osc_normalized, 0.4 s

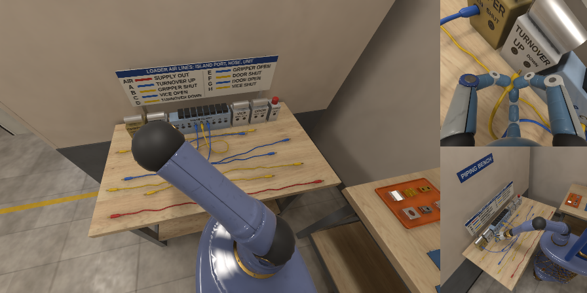R 628 301 68, 74 27 -61, 36 -93 2, 9, tips 0 -14 133, 7 4 131, -12 8 133. Base. Head -12 52. Camera 13 136 711, 60 -13 -79, -21 -98 0

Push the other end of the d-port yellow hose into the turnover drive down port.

[0.032, -0.005, -0.039, 0.001, 0.048, -0.024, 1.00, 0.000, -0.013, 0.013, 0.009, 0.008, 0.002, -0.012, 0.012, 0.019, 0.000, 0.000, 0.000, 0.000, 0.000]
